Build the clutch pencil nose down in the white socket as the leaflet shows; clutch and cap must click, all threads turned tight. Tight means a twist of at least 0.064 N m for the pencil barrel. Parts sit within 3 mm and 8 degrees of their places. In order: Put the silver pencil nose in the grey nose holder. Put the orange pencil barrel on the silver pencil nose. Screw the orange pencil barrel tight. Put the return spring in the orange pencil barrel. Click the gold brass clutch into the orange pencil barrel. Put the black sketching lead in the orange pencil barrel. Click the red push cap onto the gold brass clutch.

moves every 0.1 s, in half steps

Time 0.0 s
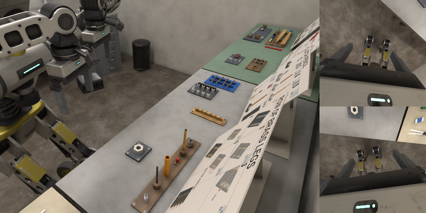C536 R445588378500600500472500404110e394545328 L447589440500600500472500404110e445547511

hold
B504500500
B515500500
B530500500
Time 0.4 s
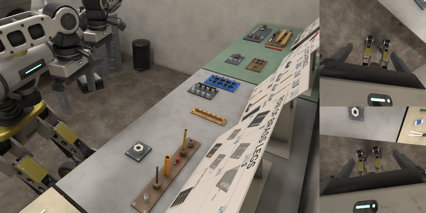C536 R448588377500600500472500404110e396545328 L450589439500600500472500404110e448547511

B544500499
B554500499
B558500499
B558500500
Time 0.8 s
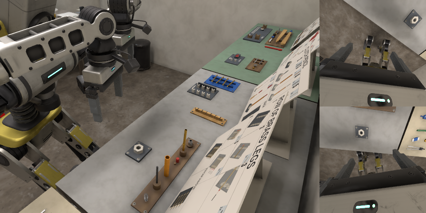C536 R471588370500600500472500404110e416545321 L473589432500600500472500404110e469547505

B553500500
B545500499
B533500499
B519500500
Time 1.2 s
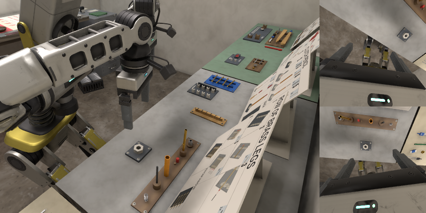C536 R488588364500600500471500404110e436545316 L491590427500600500472500404110e488547499

hold
hold
hold
hold
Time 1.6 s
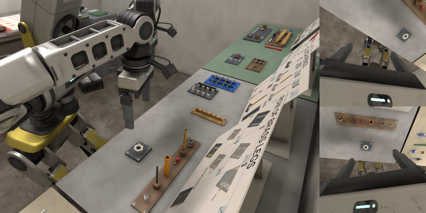C536 R488588365500600500472500404110e437545315 L490589427500600500472500404110e489547498

hold
hold
R508506504500506500460 L500500517
R516514509500512500460 L502500535
R526522514500520500460 L503500550
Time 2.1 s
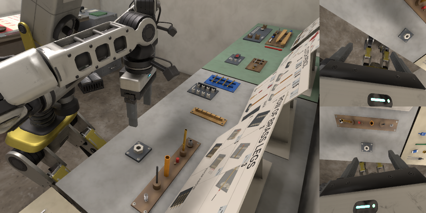C536 R490589365500600500467500405071e438545316 L491589431500600500472500404110e488548502

R534528518500528500460 L503500556
R541536519500534500468 L502500552
R544538522500536500500 L501500544
R544540522500536500500 L500500523
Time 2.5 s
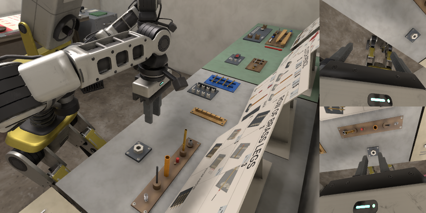C536 R498596370500600500446500416030e445546321 L491589442500600500472500404110e485553511

R545540524499536498500 L501500508
R544540522499536498500e531504534
R544540522500536500500e531506534
R544540522502536499500e533512533
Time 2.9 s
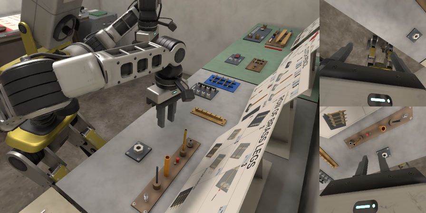C536 R508605375500600500425500434030e453548329 L491589443500600500472500404110e485553512

R543542521501536497500
R542542521499536498500
R542542523500536500500
R542544521500536500500
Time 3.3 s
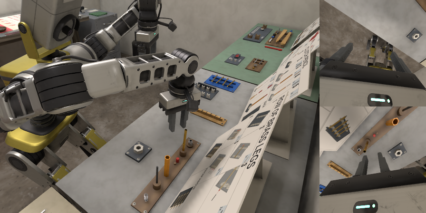C536 R516613379500600500412500453030e460552336 L491589443500600500472500404110e485553512

R541546519499536498500
R539546520499536498500
R536546519500536500500
R531546516500534500500
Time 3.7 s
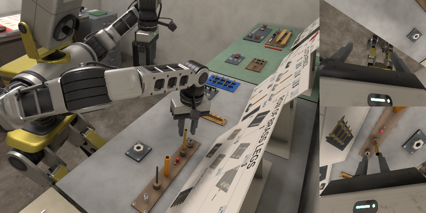C536 R526624384499600500402499483030e467558344 L491589443500600500472500404110e485553512

R526542514499528498500
R516532509499520498500
R508522504502514499500
R503512501502508499500
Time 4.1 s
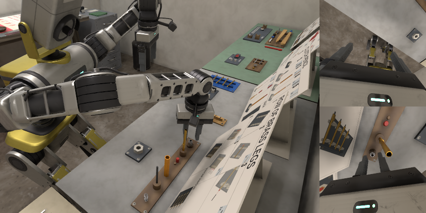C536 R530632386500600500400500499030e470563348 L491589443500600500472500404110e485553512

hold
hold
hold
R502508499
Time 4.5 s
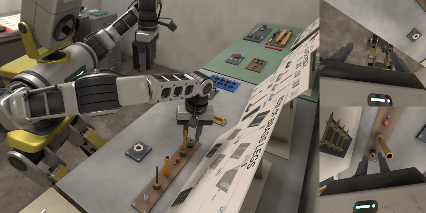C536 R530632386500600500400500500030e470563348 L491589443500600500472500404110e485553512

R500516500
R500518500
R500514500
R500508500
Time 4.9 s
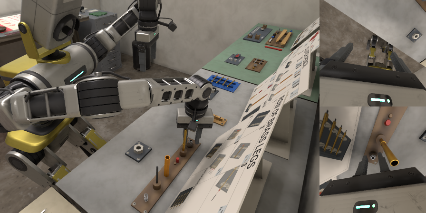C536 R530636386500600500400500500030e470565348 L491589443500600500472500404110e485553512

hold
hold
R500500500500500500478
hold
hold
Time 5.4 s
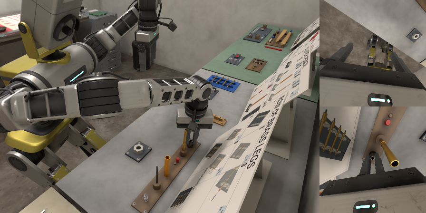C536 R530636386500600500400500500013e470565348 L491589443500600500472500404110e485553512

hold
R500492500
R500476500e496482506
R493456498500502500504
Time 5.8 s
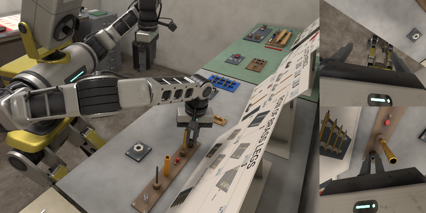C536 R530634386500600500400500500013e470563348 L491589443500600500472500404110e485553512

R480442497
R459442493500504500500
R433454490500504500500
R412474487498504501500
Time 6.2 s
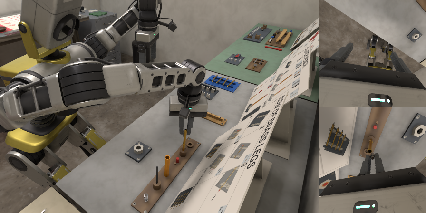C536 R521622384501600500400501503013e464553342 L491589443500600500472500404110e485553512

R404494486501504502500
R401510484501506502500e450466450
R401520484501506502500e451470458
R408526486
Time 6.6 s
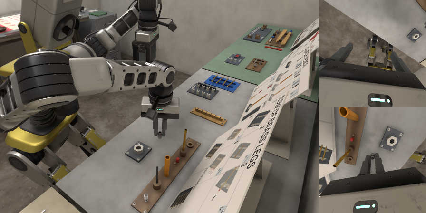C536 R500623381501600500400501507013e453545331 L491589443500600500472500404110e485553512

R419530487501504502500
R439530490
R457526494498502501500
R477518495498502501500
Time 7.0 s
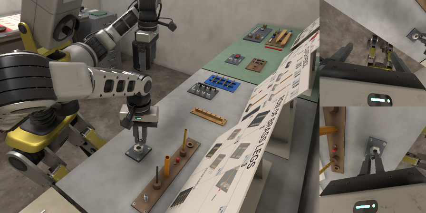C536 R486629379500600500400500509013e448544326 L491589443500600500472500404110e485553512

R491508499
hold
hold
R500508500
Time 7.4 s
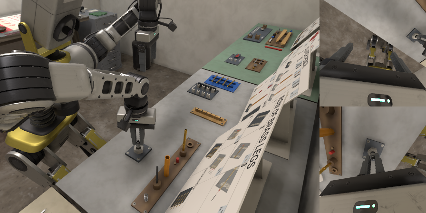C536 R485630379500600500400500509013e447544326 L491589443500600500472500404110e485553512

R500516500
R500516500
R500514500
R500510500
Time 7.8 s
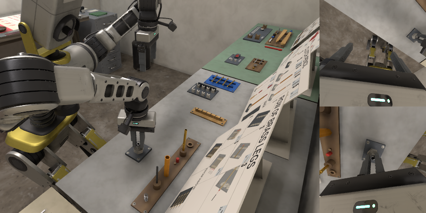C536 R485634379500600500400500509013e449545326 L491589443500600500472500404110e485553512

R500506500
hold
R500504500
hold
R502504499
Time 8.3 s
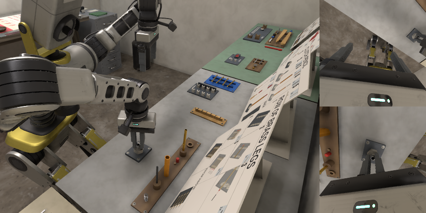C536 R485635379500600500400500509013e449546326 L491589443500600500472500404110e485553512

R500504500
R500506500
hold
R500502500
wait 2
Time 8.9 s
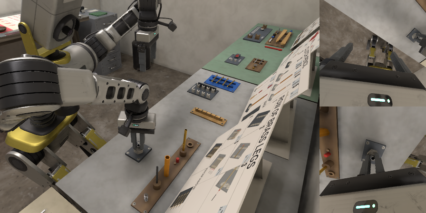C536 R485635379500600500400500509013e450546326 L491589443500600500472500404110e485553512

R500502500500500500517
hold
hold
hold
R502492499500498500500
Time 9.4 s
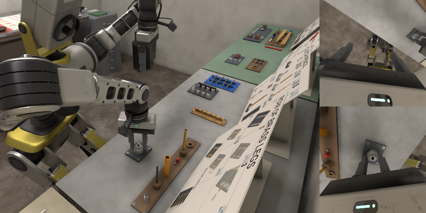C536 R485636379500600500400500509030e450546326 L491589443500600500472500404110e485553512

R502480499500494500500
R505466496500484500500
R507454491500476500500e481490490
R514448485500468500500e480492486
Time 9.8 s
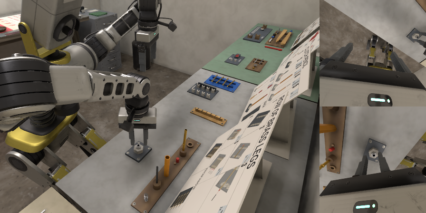C536 R486629378500600500400500498030e447545325 L491589443500600500472500404110e485553512

R522446477500464500500e483498483
R528446471500462500500
R531450468500462500500
R532454465500462500500
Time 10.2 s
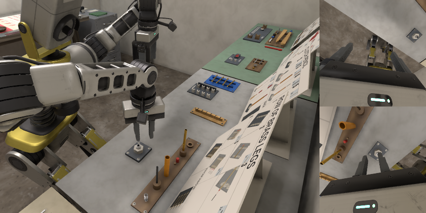C536 R492617372500600500404501471030e444545321 L491589443500600500472500404110e485553512

R535460462500462500500
R538466459498462501500
R542472457498462501500
R543486455500462500500
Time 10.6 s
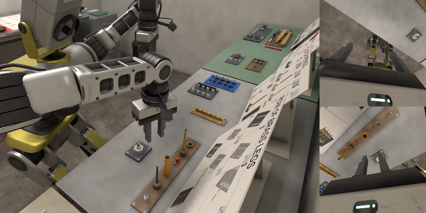C536 R500609364500600500416500445030e444548318 L491589443500600500472500404110e485553512

R543504455500462500500
R537524461500464500500e514520497
R525540476500466500500
R512542487499472498500
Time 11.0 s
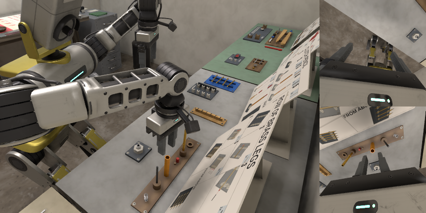C536 R507612356500600501432500427030e447553317 L491589443500600500472500404110e485553512

R504534494499480498500
R501520497500488500500
R500508500
hold
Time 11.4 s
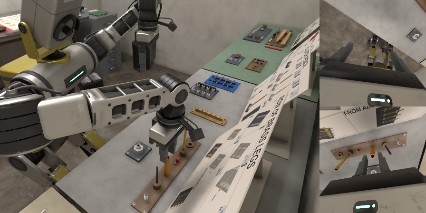C536 R508618355500600501442500418030e448556316 L491589443500600500472500404110e485553512

hold
hold
R500512500
R500524500
